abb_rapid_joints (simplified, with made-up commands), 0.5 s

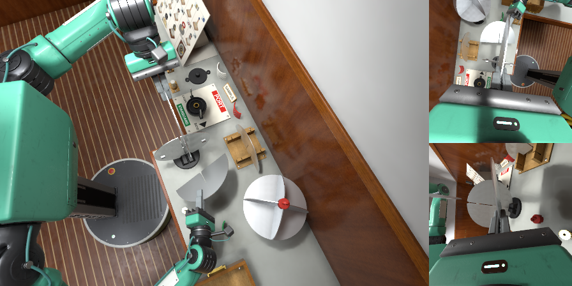R joints 19 43 -25 113 -78 60 8, 511 -128 181, 11 93 -35, 42 -36 -83, 2. L joints 89 39 -51 118 -74 99 7, 466 105 468, 12 -42 -90, -97 -24 -1, 2. Torso joints 724. Base. Camera 536 -229 1021, 6 31 -95, 99 -16 1
T_ROB_R: MoveAbsJ [19.0,42.8,-24.7,113.5,-78.1,60.4,8.0], v10, fine, tool0;
T_ROB_R: g_MoveTo 1.9;
T_ROB_L: MoveAbsJ [89.4,39.3,-50.7,117.7,-74.3,98.6,6.6], v10, fine, tool0;
T_ROB_L: g_MoveTo 2.1;
Set_torso [724.4];
Set_base [0.0,0.0,0.0];

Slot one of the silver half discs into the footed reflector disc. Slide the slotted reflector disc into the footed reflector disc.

T_ROB_R: MoveAbsJ [7.6,42.2,-19.3,112.5,-67.3,55.7,10.5], v100, fine, tool0;
T_ROB_R: g_MoveTo 0.0;
T_ROB_L: MoveAbsJ [88.7,40.2,-50.2,120.2,-73.7,97.7,8.2], v30, fine, tool0;
T_ROB_L: g_MoveTo 0.0;
Set_base [0.1,0.0,0.0];
